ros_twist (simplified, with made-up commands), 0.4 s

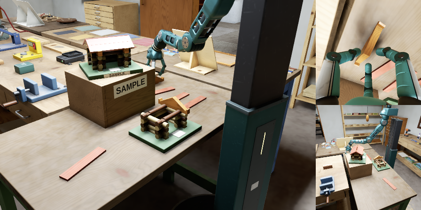R 615 -37 66, 0 0 -100, -97 -24 0, 42, tips 0 -29 152, 25 15 152, -25 15 152. Base. Camera -711 881 648, 73 -52 -44, -58 -82 1

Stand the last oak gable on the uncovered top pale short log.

twist: {linear: {x: 0.000, y: 0.000, z: -0.077}, angular: {x: 0.00, y: 0.00, z: 0.00}}
gripper: {position: 0.042}
thumb: {thumb_x: 0.000, thumb_y: 0.000, thumb_z: 0.000}
index: {index_x: 0.000, index_y: 0.000, index_z: 0.000}
middle: {middle_x: 0.000, middle_y: 0.000, middle_z: 0.000}
cmd_vel: {linear: {x: 0.000, y: 0.000}, angular: {z: 0.000}}
